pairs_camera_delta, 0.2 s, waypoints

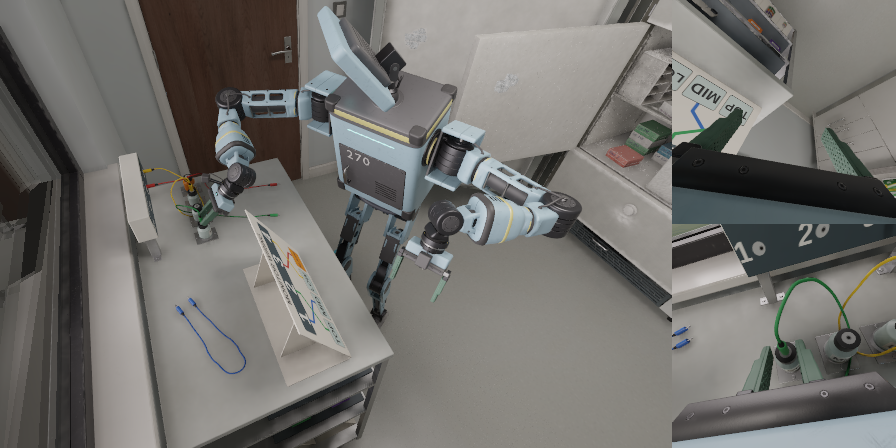R -453 -20 1285, -70 67 26, -42 -67 61, 32. L 208 164 1003, -29 86 41, 82 44 -36, 110. Base. Camera 1031, 5 -69 -73

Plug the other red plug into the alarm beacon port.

R: position x=+2 y=-2 z=-1 rotation rx=+0.1 ry=+0.1 rz=+0.0 | L: position x=+0 y=+0 z=+0 rotation rx=+0.0 ry=+0.0 rz=+0.0 | base forward=+0 left=+0 turn_left=+0.0
